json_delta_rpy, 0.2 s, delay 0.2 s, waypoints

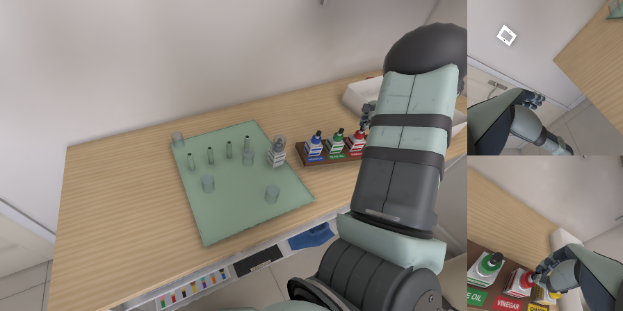R 345 -696 135, 5 3 -100, 70 -71 1, 6, tips 12 30 105, 18 46 105, 2 52 106, -8 35 49. L 457 327 203, 0 0 -100, -100 0 0, 81, tips 13 10 103, 18 -89 104, 3 -89 105, -11 -90 102. Base. Head -33 48. Camera 118 -42 600, 56 -36 -75, -54 -84 0

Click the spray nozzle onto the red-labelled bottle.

{"right": {"position": {"x": -1.7, "y": 1.1, "z": -4.0}, "rotation": {"roll": -0.1, "pitch": 0.4, "yaw": -0.2}, "grip": 0.05, "thumb": {"thumb_x": 0.8, "thumb_y": 1.7, "thumb_z": -0.9}, "index": {"index_x": -0.1, "index_y": 4.8, "index_z": 0.5}, "middle": {"middle_x": 0.0, "middle_y": -5.0, "middle_z": -1.0}, "ring": {"ring_x": 0.0, "ring_y": 0.0, "ring_z": -0.1}}, "left": {"position": {"x": 0.0, "y": -1.6, "z": -0.1}, "rotation": {"roll": 0.0, "pitch": -0.1, "yaw": 0.0}}, "base": {"forward": 0.0, "left": 0.1, "turn_left": 0.0}, "head": {"pan": 0.2, "tilt": 0.0}}
